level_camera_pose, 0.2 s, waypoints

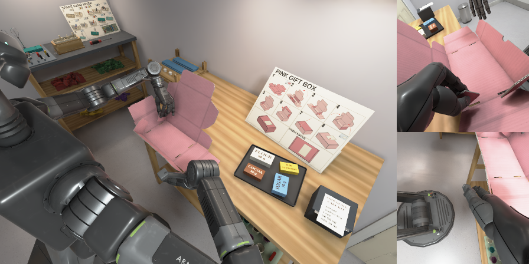R -90 648 304, -28 88 -38, -30 29 91, 29, tips 55 104 74, 27 143 96, 4 153 102, -17 142 101, -40 122 85. L -191 646 749, -21 96 -21, -73 -1 68, 0, tips 15 -38 123, 20 -50 126, 4 -50 124, -12 -49 121, -28 -88 110. Base. Camera 1530, 0 72 70, 100 0 0
R478662326472588462470529591029t500500500i500500500m500500500r500500500l500500500 L452661437479596479427499568000t500500500i500500500m500500500r500500500l500500500 B500500500

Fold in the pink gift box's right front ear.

Rm501500500r499503496 L452662437483597482427500568000t503470485i498521490m501506497r501504498l500499500
